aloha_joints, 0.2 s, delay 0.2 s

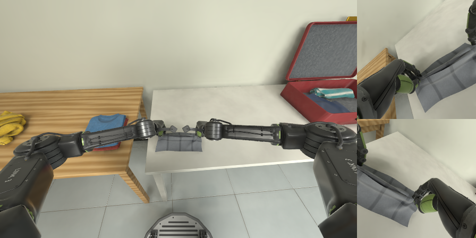R joints 75 37 -101 105 31 -64 91, 516 -106 65, 5 8 -100, 100 -3 4, 0, tips 12 49 120, 20 58 125, 4 59 125, -12 52 121, -28 54 109. L joints 64 36 -86 104 29 -67 77, 520 91 66, 4 -7 -100, -100 4 -5, 0, tips 18 -50 120, 26 -61 126, 4 -56 123, -12 -54 121, -28 -56 109. Torso joints 415. Base. Head 0 46. Camera 104 0 625, 69 0 -72, 0 -100 0
[1.113, 0.621, -1.505, 1.808, 0.502, -1.171, 1.349, 0.00, 0.018, -0.050, 0.120, 0.026, -0.061, 0.126, 0.004, -0.056, 0.123, -0.012, -0.054, 0.121, -0.028, -0.056, 0.109, 1.300, 0.643, -1.757, 1.837, 0.539, -1.122, 1.581, 0.00, 0.012, 0.049, 0.120, 0.020, 0.058, 0.125, 0.004, 0.059, 0.125, -0.012, 0.052, 0.121, -0.028, 0.054, 0.109, 0.415, 0.000, 0.000, 0.000, 0.001, 0.801]

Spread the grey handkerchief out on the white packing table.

[1.158, 0.640, -1.501, 1.867, 0.513, -1.214, 1.363, 0.00, 0.019, -0.071, 0.107, 0.020, -0.039, 0.117, 0.004, -0.052, 0.121, -0.012, -0.054, 0.121, -0.028, -0.056, 0.109, 1.337, 0.665, -1.734, 1.900, 0.548, -1.169, 1.580, 0.00, 0.019, 0.072, 0.107, 0.020, 0.037, 0.116, 0.005, 0.049, 0.121, -0.012, 0.052, 0.121, -0.028, 0.054, 0.109, 0.415, 0.000, 0.000, 0.000, 0.001, 0.799]
